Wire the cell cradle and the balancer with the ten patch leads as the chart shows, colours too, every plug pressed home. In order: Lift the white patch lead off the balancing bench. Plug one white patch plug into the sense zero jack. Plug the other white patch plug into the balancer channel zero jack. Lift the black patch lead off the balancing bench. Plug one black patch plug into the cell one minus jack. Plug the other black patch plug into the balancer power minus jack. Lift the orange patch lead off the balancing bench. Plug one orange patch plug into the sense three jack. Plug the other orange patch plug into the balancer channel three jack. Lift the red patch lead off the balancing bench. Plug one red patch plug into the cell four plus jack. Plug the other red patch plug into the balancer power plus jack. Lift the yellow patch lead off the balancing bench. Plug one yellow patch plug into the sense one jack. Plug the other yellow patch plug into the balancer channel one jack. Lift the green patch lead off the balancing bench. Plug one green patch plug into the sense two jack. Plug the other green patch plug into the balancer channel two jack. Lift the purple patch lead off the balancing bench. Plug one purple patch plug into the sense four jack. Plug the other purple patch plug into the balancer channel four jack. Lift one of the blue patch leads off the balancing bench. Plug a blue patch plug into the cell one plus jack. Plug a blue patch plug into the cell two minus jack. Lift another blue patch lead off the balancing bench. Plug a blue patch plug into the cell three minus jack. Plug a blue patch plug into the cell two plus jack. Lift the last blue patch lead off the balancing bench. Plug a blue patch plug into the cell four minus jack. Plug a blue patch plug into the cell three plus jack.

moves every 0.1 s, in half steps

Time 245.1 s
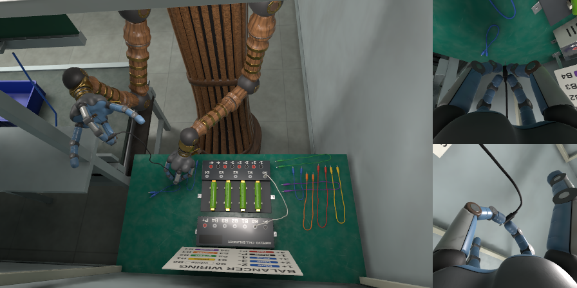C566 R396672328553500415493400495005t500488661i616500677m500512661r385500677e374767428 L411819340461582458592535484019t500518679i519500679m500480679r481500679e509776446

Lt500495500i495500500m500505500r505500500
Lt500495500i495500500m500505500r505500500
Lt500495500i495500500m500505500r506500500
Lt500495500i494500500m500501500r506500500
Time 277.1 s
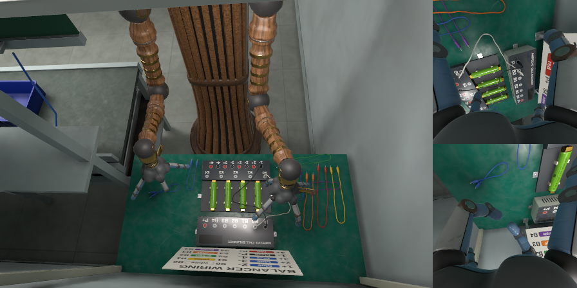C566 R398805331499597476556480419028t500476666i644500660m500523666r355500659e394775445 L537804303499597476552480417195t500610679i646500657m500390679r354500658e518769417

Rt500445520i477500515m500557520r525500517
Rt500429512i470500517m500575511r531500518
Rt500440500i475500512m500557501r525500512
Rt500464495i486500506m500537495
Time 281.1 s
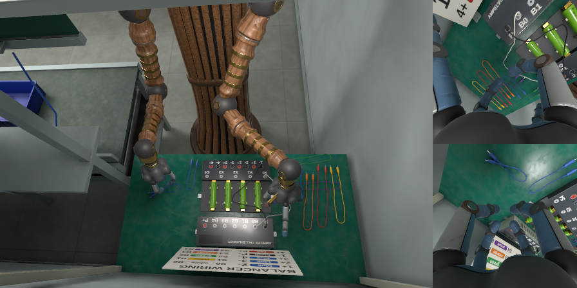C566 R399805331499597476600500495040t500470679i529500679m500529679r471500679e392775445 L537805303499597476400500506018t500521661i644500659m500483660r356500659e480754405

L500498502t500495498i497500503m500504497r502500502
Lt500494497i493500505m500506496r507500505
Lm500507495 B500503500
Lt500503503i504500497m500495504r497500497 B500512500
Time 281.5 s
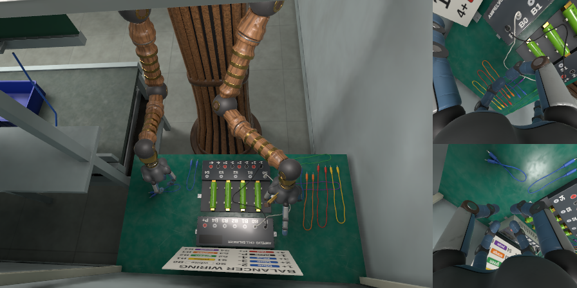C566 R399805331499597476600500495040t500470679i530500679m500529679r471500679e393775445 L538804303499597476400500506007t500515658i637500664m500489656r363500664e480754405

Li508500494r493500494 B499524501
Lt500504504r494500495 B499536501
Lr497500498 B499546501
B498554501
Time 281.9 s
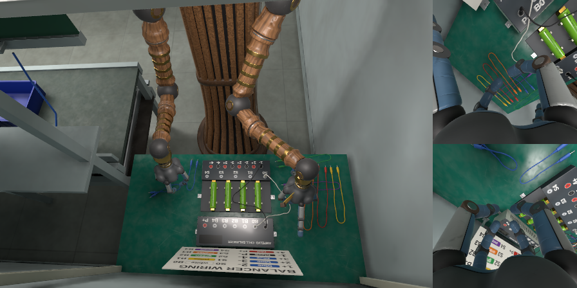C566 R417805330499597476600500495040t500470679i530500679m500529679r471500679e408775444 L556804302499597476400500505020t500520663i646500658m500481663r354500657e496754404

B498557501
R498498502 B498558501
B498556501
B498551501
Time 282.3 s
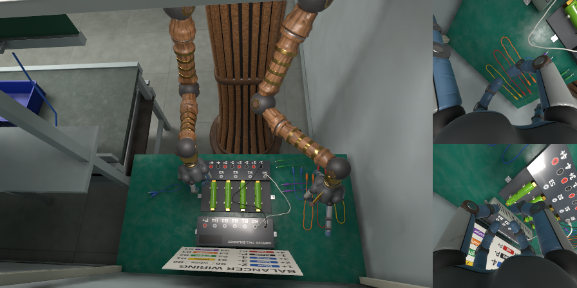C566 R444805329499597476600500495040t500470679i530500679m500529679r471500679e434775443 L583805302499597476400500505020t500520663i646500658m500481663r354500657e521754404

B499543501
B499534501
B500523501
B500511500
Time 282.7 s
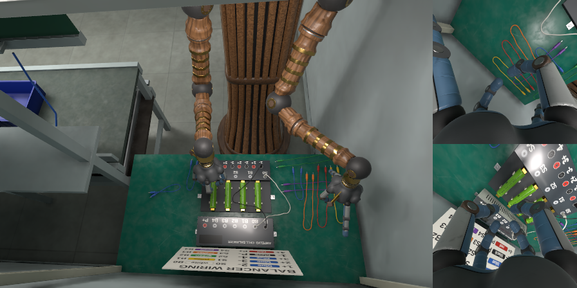C566 R458804328498597476600500495040t500470679i530500679m500529679r471500679e449775443 L597805302498597476400500505020t500520663i646500658m500480663r354500657e537754403

hold
hold
hold
hold
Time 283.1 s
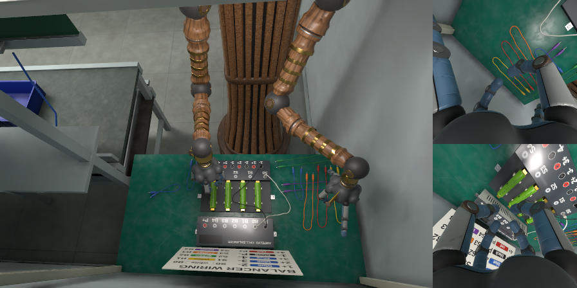C566 R456805329499597476600500495040t500470679i530500679m500529679r471500679e450775443 L595804302499597476400500505020t500520663i646500658m500480663r354500657e538754403

hold
hold
hold
hold
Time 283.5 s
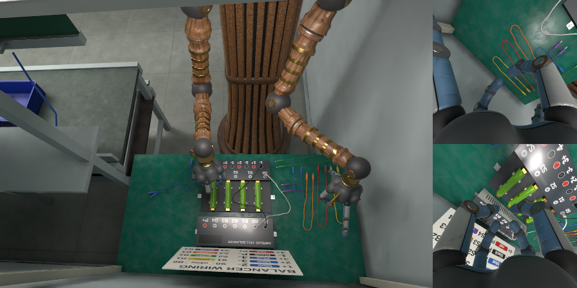C566 R458805328499597476600500495040t500470679i530500679m500529679r471500679e450775443 L596805302499597476400500505020t500520663i646500658m500480663r354500657e538754403

hold
Le508504500
L502498502e526518509
Le543526516
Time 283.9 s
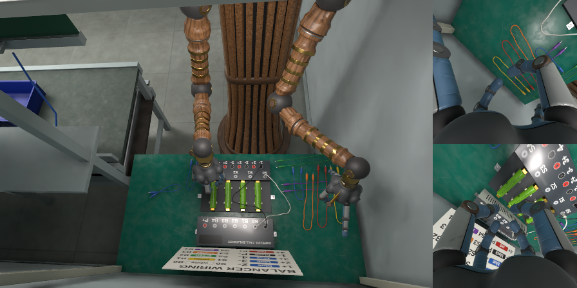C566 R457805328499597476600500495040t500470679i530500679m500529679r471500679e450775443 L596804302499597476400500505020t500520663i646500658m500480663r354500657e540756404

Le547528516
Le545526516
Le545524514
Le545520512
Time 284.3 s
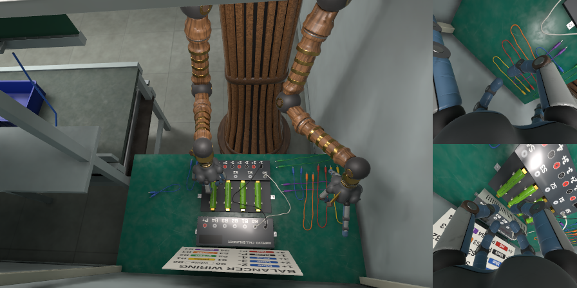C566 R457805328499597476600500495040t500470679i530500679m500529679r471500679e450775443 L596804302499597476400501505020t500520663i646500658m500480663r354500657e551762409

Le543516512
Le540514510
Le538514508
Le536512506
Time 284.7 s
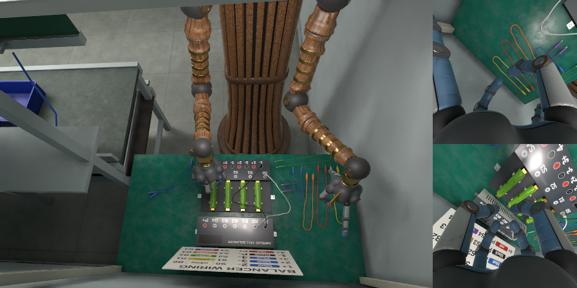C566 R457805328499597476600500495040t500470679i530500679m500529679r471500679e450775443 L596804302499597476400501505020t500520663i646500658m500480663r354500657e560766412

Le534508506
Le532508507
Le532506505
Le530506503
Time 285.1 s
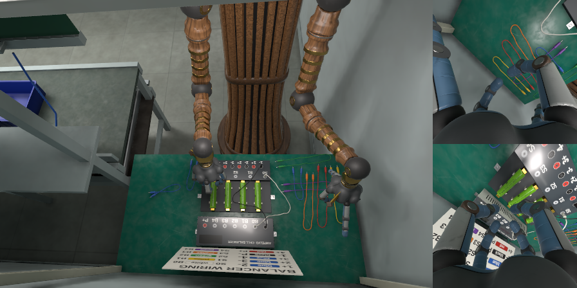C566 R457805328499597476600500495040t500470679i530500679m500529679r471500679e450775443 L596804302499597476400501505020t500520663i646500658m500480663r354500657e568768414

Le528504503
Le526504503
Le526504503
Le526502501
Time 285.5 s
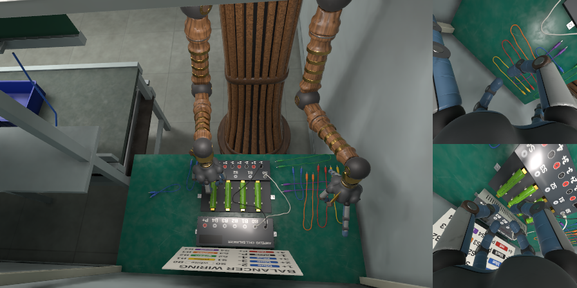C566 R457805328499597476600500495040t500470679i530500679m500529679r471500679e450775443 L596804302499597476400500505020t500520663i646500658m500480663r354500657e574769415

Le524502501
Le524502501
Le524500501
hold
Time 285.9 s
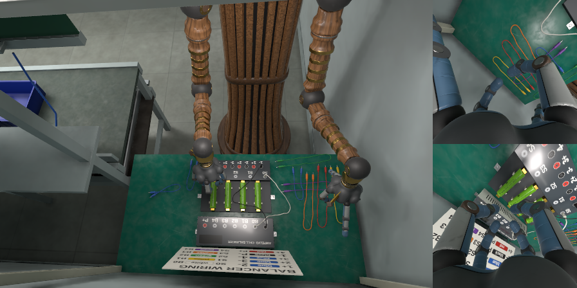C566 R457805328499597476600500495040t500470679i530500679m500529679r471500679e450775443 L596804302499597476400500505020t500520663i646500658m500480663r354500657e579770416

Le510500498
L498498502
hold
hold
hold
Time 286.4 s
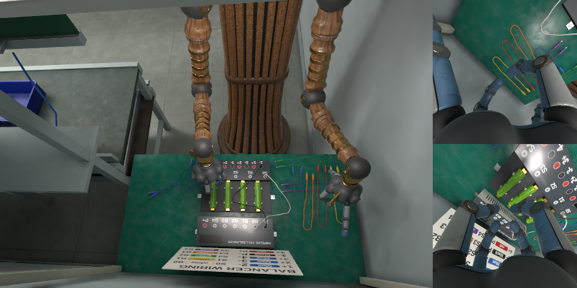C566 R457805328499597476600500495040t500470679i530500679m500529679r471500679e450775442 L596804302499597476400500505020t500520663i646500658m500480663r354500657e581770416

L495510520502500500500
L490524541504502500500
L487536559508502500500
L483544571510502500500
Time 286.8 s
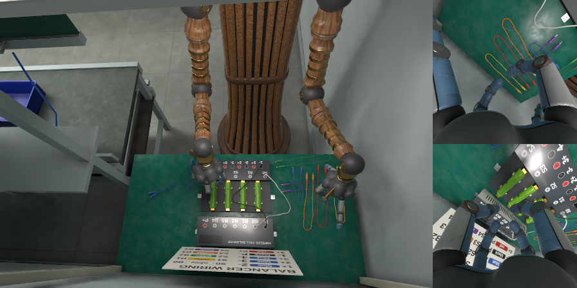C566 R457805328499597476600500495040t500470679i530500679m500529679r471500679e450775443 L594811311499598480400500506020t500520663i646500658m500480663r354500657e581772423

L482550579510504500500
L482552581510504500500
L482552581512504499500
L482552581512504499500
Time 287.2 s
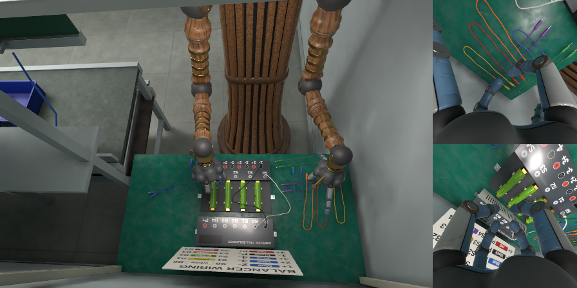C566 R457805329499597476600500495040t500470679i530500679m500529679r471500679e450775442 L590823330499599488400501509020t500520663i646500658m500480663r354500657e581776438

L480552583512504499500
L480550583512502499500
L482548583510502500500
L484552579510504500500
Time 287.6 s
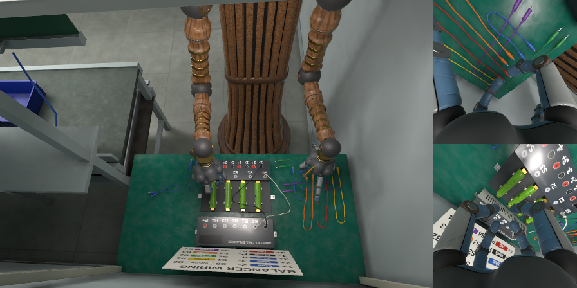C566 R457805328499597476600500495040t500470679i530500679m500529679r471500679e450775442 L586834348500600496401501511020t500520663i646500658m500480663r354500657e583777453

L487564563508504500500
L492572542506502500500
L497566520
L498550506
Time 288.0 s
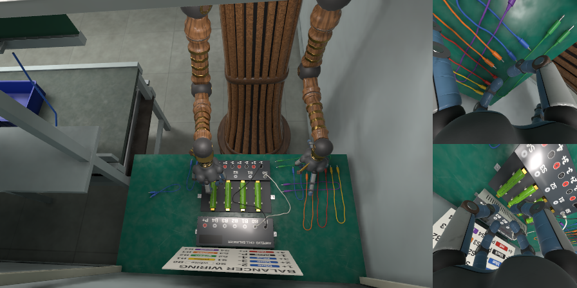C566 R457805328499597476600500495040t500470679i530500679m500529679r471500679e450775442 L584849356500600500401500513020t500520663i646500658m500480663r354500657e584777461

L500526502
L500506502
hold
hold
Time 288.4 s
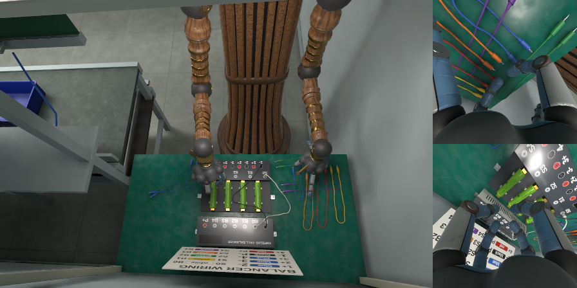C566 R457805328499597476600500495040t500470679i530500679m500529679r471500679e450775442 L584851356500600500401500513020t500520663i646500658m500480663r354500657e584777461

L503518512
L503540522
L503546526502500502500
L503542526
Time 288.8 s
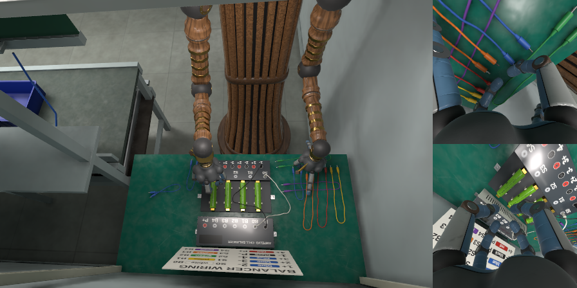C566 R457805328499597476600500495040t500470679i530500679m500529679r471500679e450775442 L585860360500600501401500513020t500520663i646500658m500480663r354500657e584777463

L503534518
L500522506498502500500
L500512492
L497506480
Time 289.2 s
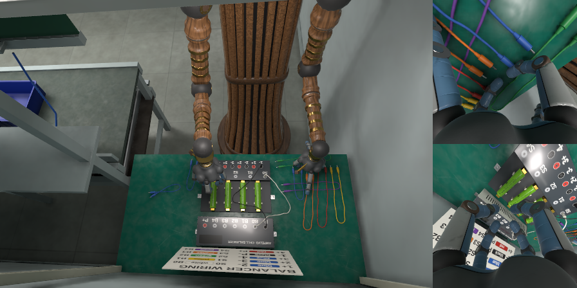C566 R457805329499597476600500495040t500470679i530500679m500529679r471500679e450775442 L585864361499600500401499514018t500518661i646500658m500480663r354500657e584777464

L497504470
L497504468t500502502
L497498470t500501501
L497498472t500501501m500499501
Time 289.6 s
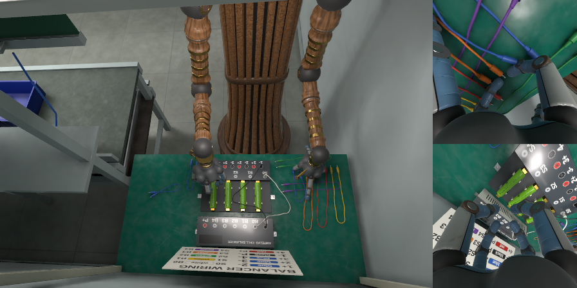C566 R457805328499597476600500495040t500470679i530500679m500529679r471500679e450775442 L584865353499600500401499514020t500520663i646500658m500481662r354500657e583777457

L497498470
L497498474t500501500
L497498480
L498500490
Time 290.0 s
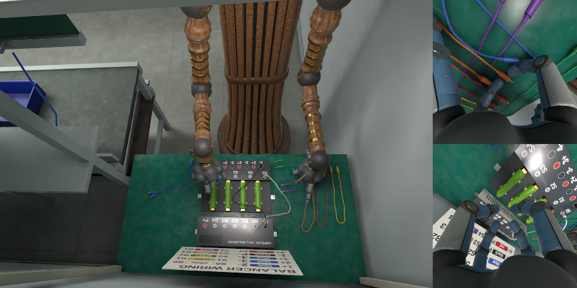C566 R457805328499597476600500495040t500470679i530500679m500529679r471500679e450775442 L583865348500600500401500514021t500521663i646500658m499480663r354500657e582777451

L500498504m501499500
L503498516t500499500
L503502516
L500504510
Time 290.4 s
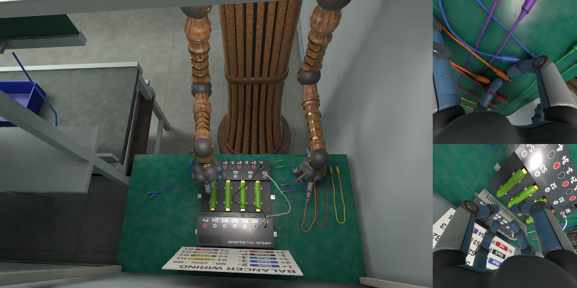C566 R457805329499597476600500495040t500470679i530500679m500529679r471500679e450775442 L583865350500600500401500514021t500520663i646500658m501480663r354500657e583777453

L500504506
Lt500501500m499500500
hold
hold
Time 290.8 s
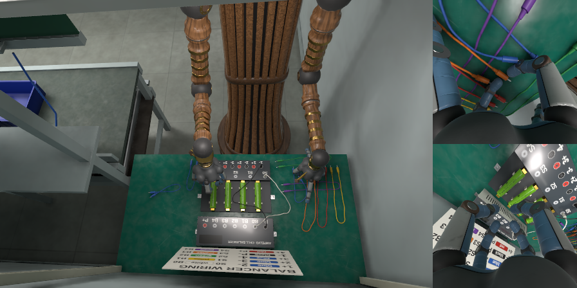C566 R457805328499597476600500495040t500470679i530500679m500529679r471500679e450775442 L583865350500600500401500514021t500520662i646500658m501480662r354500657e583777453

Lm498500501
Lt500501501
Lt500499501m498501501
Lt500496501m499504501
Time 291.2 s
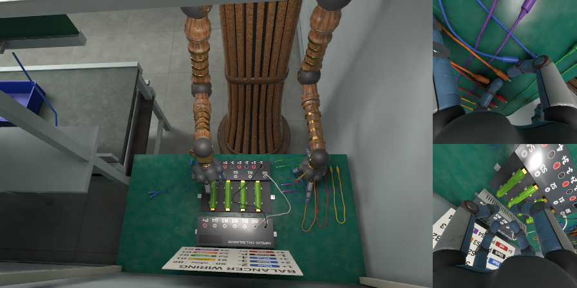C566 R457805328499597476600500495040t500470679i530500679m500529679r471500679e450775442 L583865350500600500401500514020t500520663i646500658m500480662r354500657e583777453

hold
Lt500495500m500505500
Lt500495500m500505500
Lt500495500m500505500
